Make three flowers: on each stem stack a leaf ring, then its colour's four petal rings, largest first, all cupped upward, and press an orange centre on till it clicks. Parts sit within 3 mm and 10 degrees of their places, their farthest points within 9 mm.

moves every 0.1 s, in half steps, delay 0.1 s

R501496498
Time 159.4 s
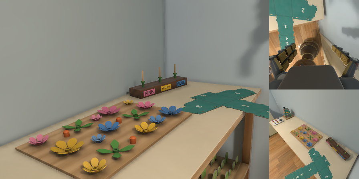C515 R665527518500600500570500571132e703390447

B501503500
B505509500
R499498497 B510519500
B514528500
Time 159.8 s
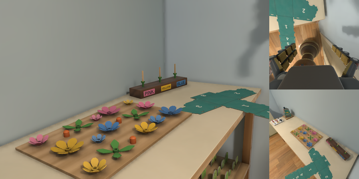C515 R663527518500600500570500571132e702390446

B518537500
B522544500
B526551500
B528556500
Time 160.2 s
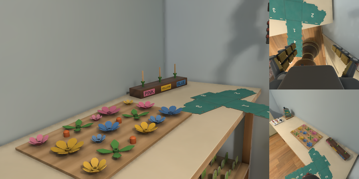C515 R644527511500600500570500571132e685390441

B530559500
B531560501
B531560501
B529559500
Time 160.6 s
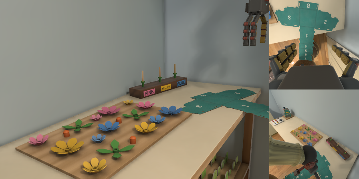C515 R617527503500600500570500571132e659390433

B528557500
B526552500
B523546500
B519539500
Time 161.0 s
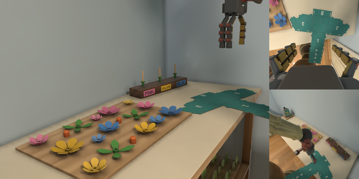C515 R592527494500600501570499571132e633390424

B515530500
B511521500
B506512500
B504505500
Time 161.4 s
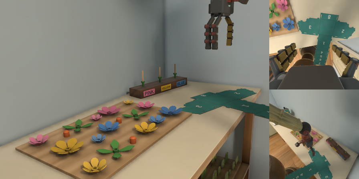C515 R579527490500600501570499571132e619390419

B508504500
B515507500
B523512500
B530516500
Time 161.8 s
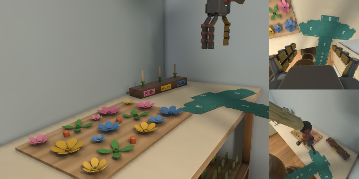C515 R575526491499600500570500571132e614390420

B534518500
B535518500
B533517500
B529515499
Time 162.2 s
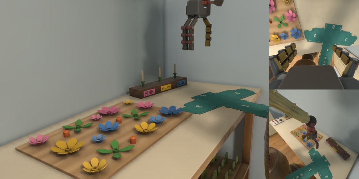C515 R558527496500600500570500571132e599390425

B523512499
B515508500
B507503501
hold
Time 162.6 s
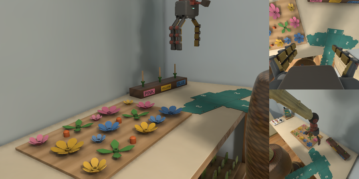C515 R549527499500600500570500571132e589390427

hold
hold
hold
hold
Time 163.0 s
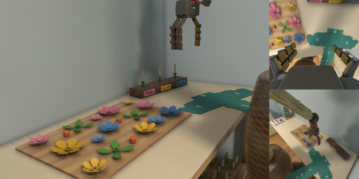C515 R550527499500600500570500571132e588390428

hold
hold
hold
R495502488500504500483
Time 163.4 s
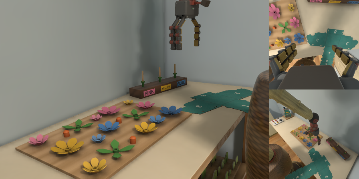C515 R550527499500600500570500571132e588390428

R484508475500508500500
R467518452500510500500
R453526433500512500500
R446534420500514500500
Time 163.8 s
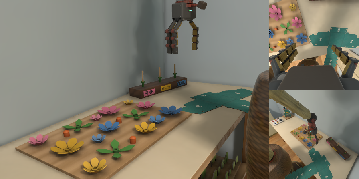C515 R544530492500600500574500567127e586390426

R442536415500516500500
R441538413499516502500
R441538413499516502500
R441538413499516502500
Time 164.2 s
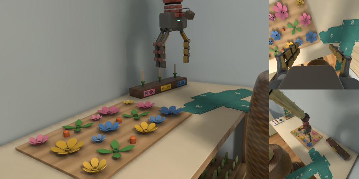C515 R531539474501600501582499557115e580391422

R440536414499514502500
R440538414499514502500
R440538414498516504500
R441538413498516504500
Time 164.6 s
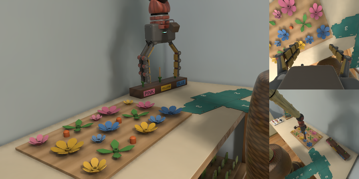C515 R518547456501600501588498548115e571394418

R443536414499514502500
R440538414499514502500
R440538414498516504500
R440538414498516504500
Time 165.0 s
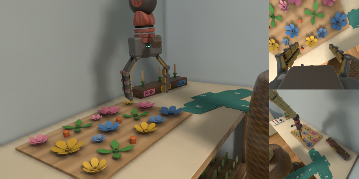C515 R505556437501600501593499537115e559399412

R442536415498516504500
R442538415499516502500
R442538415499514502500
R447534423498514504500
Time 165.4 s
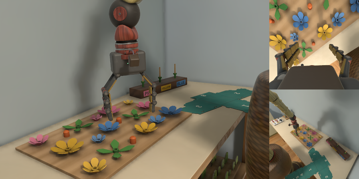C515 R492565419501600501597499526115e547406405

R454528434498516504500
R468518455496512503500
R480510473497508501500
R492502489499504502500
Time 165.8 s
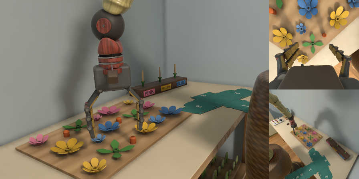C515 R482571407501600501599499516115e539412398

hold
hold
hold
hold
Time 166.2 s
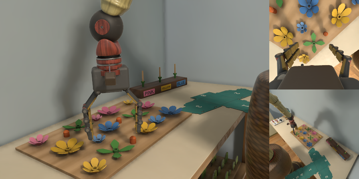C515 R482571406500600500599500515115e538413397

hold
R504494500
hold
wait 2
R503520499
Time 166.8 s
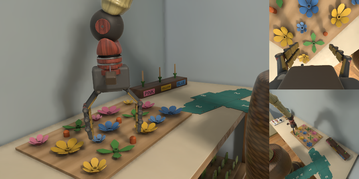C515 R482571406500600500599500515115e538412398

R504542497
R504552497
R503542499
R503524499
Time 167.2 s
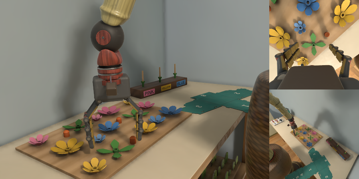C515 R482578405500600500599500515115e534418398

hold
hold
R503496499500498500482
R502496501
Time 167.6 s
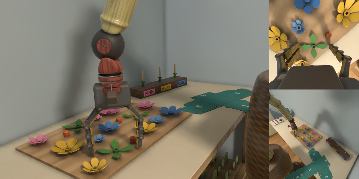C515 R482582405500600500599500515115e532420398

R502496501
hold
hold
hold
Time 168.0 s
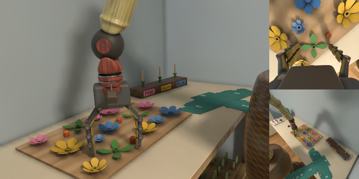C515 R482582405500600500599500516109e532420398

hold
hold
hold
R503502499
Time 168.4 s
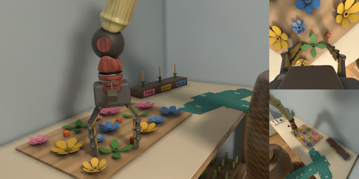C515 R482581405500600500599500516099e532420398

R503498499
R503486499
R504472502
R506454510499502502500
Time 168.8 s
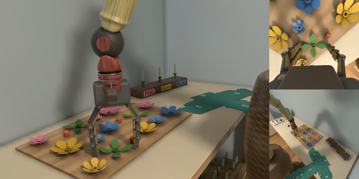C515 R482580405500600500599500516097e533419398

R510444524
R519442552500502500500
R529448580501504498500
R532452595500504500500
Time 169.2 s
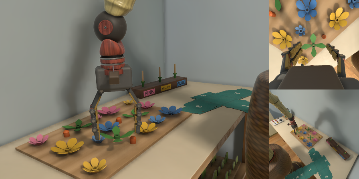C515 R484570411500600500599500515097e540412401

R535458602500504500500
R534464603501504498500
R534466603501504498500
R536470604
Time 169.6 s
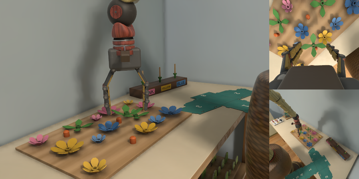C515 R491561432499600499599501512097e548406411

R538472605503504499500
R537472607503504499500
R535472606503504499500
R535476606501504498500
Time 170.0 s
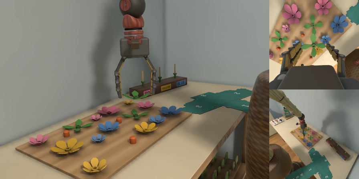C515 R498556455500600500600500509097e555404421

R537478607501504498500
R536478609
R537480607502504501500
R537482607
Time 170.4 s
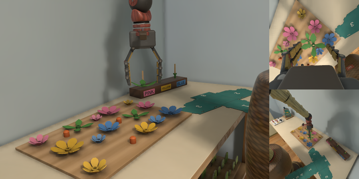C515 R506551478500600499600500506097e560405431

R537482607503504499500
R537482607503504499500
R537484607503504499500
R537484607503504499500
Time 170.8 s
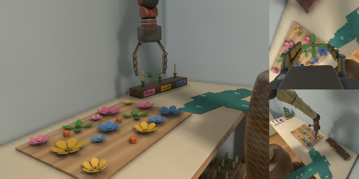C515 R513548501500600499600500503097e564408442

R537486607
R535488606500504500500
R536490604500504500500
R537490607503504499500
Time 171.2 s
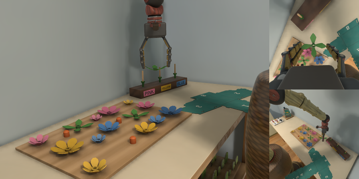C515 R521545524500600499600500501097e568414454

R538492605503504499500
R536494604502504501500
R534496603502504501500
R534496603503504499500
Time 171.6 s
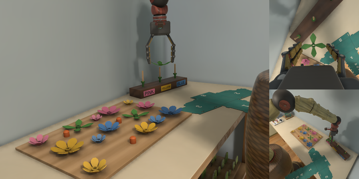C515 R529544548500600499600500498097e571423466

R533500598503504499500
R529502584
R523502565503504499500
R515500543
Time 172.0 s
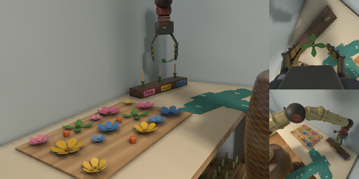C515 R536545570500600499600500495097e573438479

R507498524
R504498509
R502496501
hold
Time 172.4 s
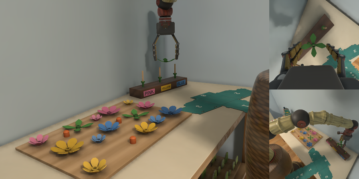C515 R538546577500600500600500494097e574444483

hold
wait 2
R498496495
R498496492
hold
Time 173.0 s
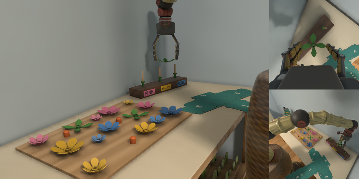C515 R538546577500600500600500494097e574444482

R500494496
hold
R499496497
R491500491
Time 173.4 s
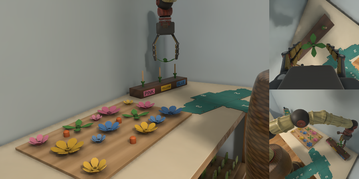C515 R538546577500600500600500494097e574444482

R480502482
R471504477
R469504478499500497500
R474508481
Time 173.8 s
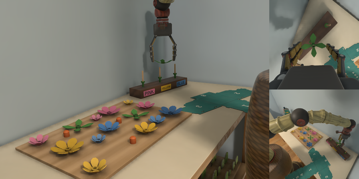C515 R533547574501600500600499494097e572443481

R481510485
R491508491
R498504495
R502504496
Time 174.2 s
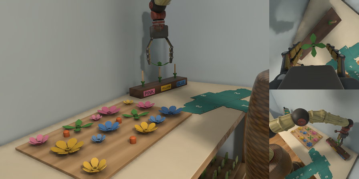C515 R529550572502600500600498493097e569445481

R501506498
R499508497
R499512497
R500516496
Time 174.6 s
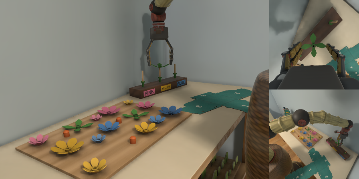C515 R529552572502600499600498493097e569446481

R502522496
R502528496
R500532496
R500530496
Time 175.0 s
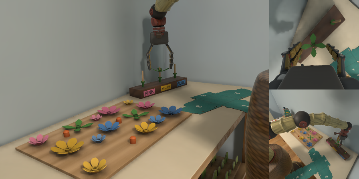C515 R530558572502600499600498493097e569449482

R499524497
R501516498
R502510496500500500515
R500506496
